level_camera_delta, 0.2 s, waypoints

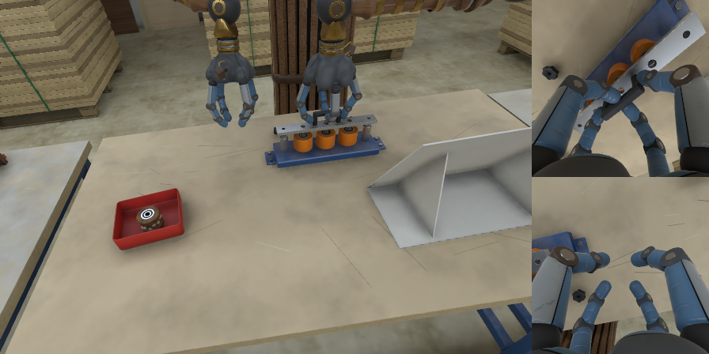R -128 481 755, -3 96 -27, -64 19 74, 52, tips 0 -36 179, 36 0 179, 0 36 179, -35 0 179. L 135 480 737, 0 100 0, 99 0 12, 73, tips 0 47 179, 14 1 166, 0 -46 179, -15 1 167. Base. Camera 612, -5 69 72, 100 8 0

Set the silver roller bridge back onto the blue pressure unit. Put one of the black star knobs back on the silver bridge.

R500500500500500500501t500499500i500500500m500501500r500500500 L501503500500500500485t499471489i492501494m500537484r508501494
